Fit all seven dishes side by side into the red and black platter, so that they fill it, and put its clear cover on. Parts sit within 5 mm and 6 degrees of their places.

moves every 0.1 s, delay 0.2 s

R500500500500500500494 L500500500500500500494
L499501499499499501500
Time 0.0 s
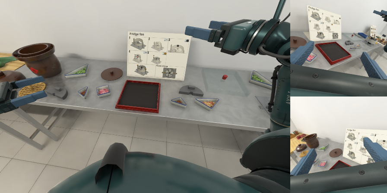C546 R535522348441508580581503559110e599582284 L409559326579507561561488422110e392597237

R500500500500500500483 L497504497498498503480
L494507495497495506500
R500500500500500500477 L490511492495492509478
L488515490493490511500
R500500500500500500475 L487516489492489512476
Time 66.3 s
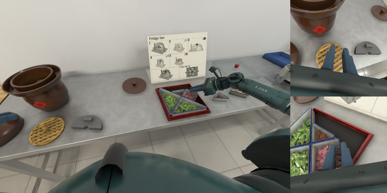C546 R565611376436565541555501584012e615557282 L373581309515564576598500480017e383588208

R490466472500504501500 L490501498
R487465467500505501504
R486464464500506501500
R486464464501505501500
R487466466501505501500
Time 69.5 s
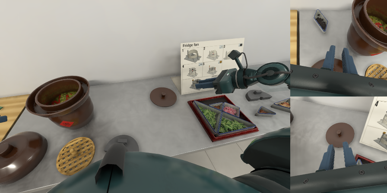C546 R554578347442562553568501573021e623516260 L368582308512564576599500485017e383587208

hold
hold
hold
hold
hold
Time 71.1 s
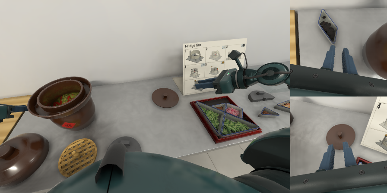C546 R554578347442562553568501573021e624516259 L360600337511573567599500484017e377583235

L503503519496499501500
L502501509498500501500
hold
hold
hold
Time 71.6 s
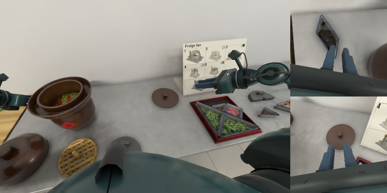C546 R554578347442562553568501573021e624516259 L361604348510579561599500484017e378581246

L501503503
L501507507
L502513513
L503517516500499500500
L503519517
L502520514
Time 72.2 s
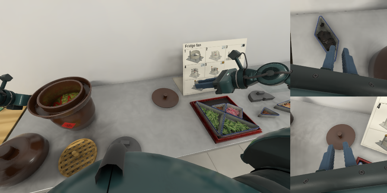C546 R554578347442562553568501573021e624516259 L361608352510579561599500484017e381581250

L501517510
L500515505
L500510503
L500506501
L500503501
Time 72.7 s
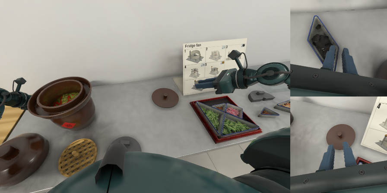C546 R554578347442562553568501573021e624516259 L362617358509579561599500485017e384582254

hold
hold
L500499500500500500482
hold
hold
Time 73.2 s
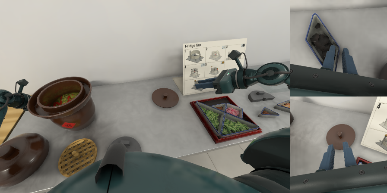C546 R554578347442562553568501573021e624516259 L362618358509579561599500485017e384583255

hold
hold
hold
L500495499
L500489499
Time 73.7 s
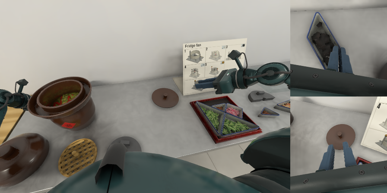C546 R554578347442562553568501573021e624516259 L362618358509579561599500485004e384583255

L500479499
L499470499e496495502
L496464499501498500500
L493461497501495500500
L485459494500492500500
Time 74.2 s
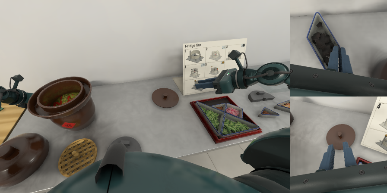C546 R554578347442562553568501573021e624516259 L362608357509579561599500486004e382580255

L479458492500489500500
L475457490500487500500
L474457489500485500500
L473457489500485500500e492483504
L473457489501485501500e494483506
